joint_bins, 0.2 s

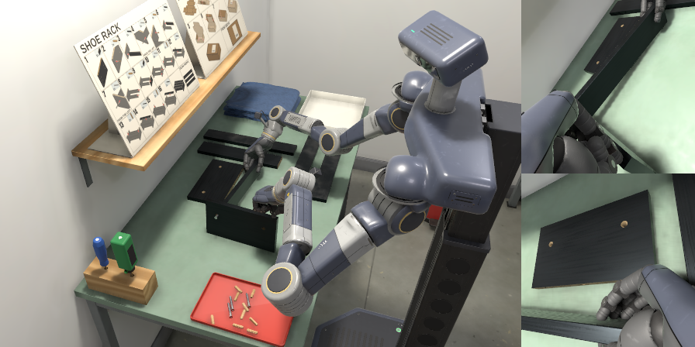R joints 23 51 21 28 30 -89 -1, 577 -275 44, -26 87 -42, 83 -2 -56, 16, tips 7 31 122, 22 55 122, 5 69 127, -10 74 121, -19 73 108. L joints 40 62 -93 118 36 -74 47, 412 36 144, 1 0 -100, -87 50 -1, 0, tips 21 -42 81, 19 -37 120, 6 -44 74, -9 -40 66, -22 -39 60. Torso joints 608. Base. Camera 131 1002 1093, 24 -75 -62, -95 -31 0

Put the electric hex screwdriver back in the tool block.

128 129 127 129 127 127 131 3 128 128 128 128 128 128 128 128 128 128 130 128 128 131 128 128 129 127 128 128 129 129 0 128 128 128 127 123 130 128 128 128 128 128 128 128 128 128 128 128 128 128
